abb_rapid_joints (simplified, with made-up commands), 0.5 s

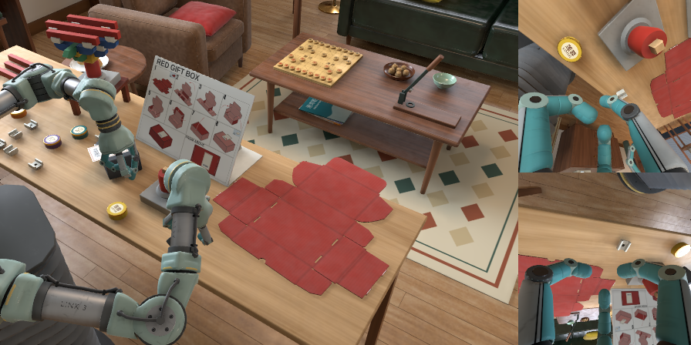R joints 67 42 -48 104 -143 127 98, 518 -203 898, 13 27 -95, -4 96 27, 40, tips 0 -28 133, 24 14 132, -24 14 133. L joints 87 31 -76 110 -123 106 56, 467 57 911, 7 -25 -96, 98 17 3, 9, tips 0 0 147, 16 -10 108, -16 -10 108. Torso joints 264. Base. Camera 178 -949 1806, 43 60 -67, 81 -58 0
T_ROB_R: MoveAbsJ [67.2,42.4,-48.1,104.5,-143.0,126.5,97.7], v10, fine, tool0;
T_ROB_R: g_MoveTo 39.9;
T_ROB_R: Set_thumb [0.0,-28.1,132.7];
T_ROB_R: Set_index [24.2,13.7,132.5];
T_ROB_R: Set_middle [-24.2,13.7,132.5];
T_ROB_L: MoveAbsJ [87.1,30.7,-76.1,110.5,-122.9,105.7,55.8], v10, fine, tool0;
T_ROB_L: g_MoveTo 9.1;
T_ROB_L: Set_thumb [0.0,-0.1,146.9];
T_ROB_L: Set_index [16.2,-9.7,108.1];
T_ROB_L: Set_middle [-16.1,-9.6,108.5];
Set_torso [263.7];
Set_base [0.0,0.0,0.0];

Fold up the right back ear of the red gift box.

T_ROB_R: MoveAbsJ [67.3,42.3,-48.1,104.7,-143.0,126.7,97.9], v300, fine, tool0;
T_ROB_R: g_MoveTo 40.1;
T_ROB_R: Set_index [24.5,13.7,132.6];
T_ROB_R: Set_middle [-24.5,13.8,132.6];
T_ROB_L: MoveAbsJ [87.1,30.9,-76.0,110.7,-122.9,105.7,55.8], v300, fine, tool0;
T_ROB_L: g_MoveTo 9.7;
T_ROB_L: Set_thumb [0.0,0.2,147.1];
T_ROB_L: Set_index [16.2,-9.9,108.4];
T_ROB_L: Set_middle [-16.6,-9.7,108.8];
Set_base [64.9,-127.5,3.7];
